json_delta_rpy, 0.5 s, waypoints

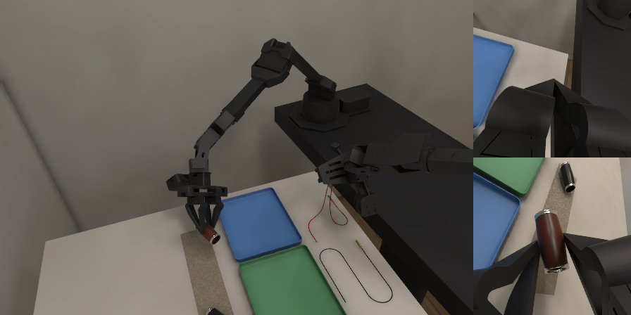R 601 -100 69, 26 68 -69, 70 36 62, 30. L 261 -92 129, -3 -68 -73, -100 6 -1, 0. Camera 687 471 722, -24 -75 -61, -93 35 -7

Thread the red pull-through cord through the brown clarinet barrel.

{"right": {"position": {"x": -59.0, "y": 5.5, "z": 23.7}, "rotation": {"roll": -7.7, "pitch": -20.7, "yaw": 27.6}, "grip": 0.40}, "left": {"position": {"x": -28.4, "y": -26.2, "z": 119.6}, "rotation": {"roll": -3.1, "pitch": 0.6, "yaw": -0.8}}}
